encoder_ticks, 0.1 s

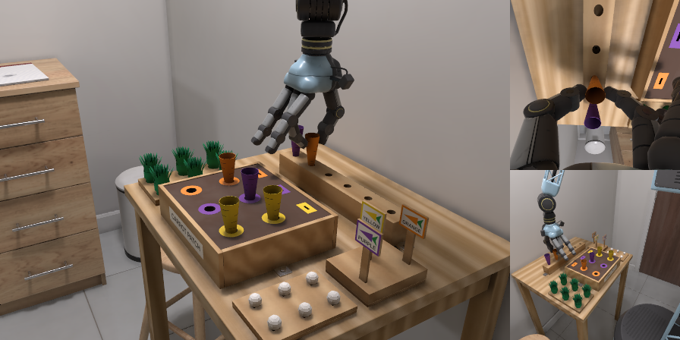R joints -20 71 18 92 -44 24 -125, 624 364 115, 0 0 -100, -98 -21 0, 25, tips 0 -25 176, 30 120 160, 0 23 178, -30 117 163. Torso joints 813. Camera 217 -503 472, 28 87 -42, 95 -31 0
1826,2852,2249,3100,1545,2323,623,25,0,-25,176,30,120,160,0,23,178,-30,117,163,813

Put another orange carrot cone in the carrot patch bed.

1832,2826,2258,3119,1549,2333,622,9,0,-21,175,30,113,166,0,18,176,-30,116,165,814
